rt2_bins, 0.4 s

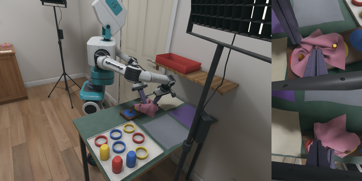R 457 -278 68, -20 36 -91, -88 -48 0, 1. L 383 -259 48, 32 -57 -76, -88 -48 -2, 2. Base. Camera 152 -1280 723, 13 87 -48, 99 -10 8

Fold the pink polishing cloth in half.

0 130 130 128 128 128 128 255 128 128 128 128 128 128 255 128 128 128
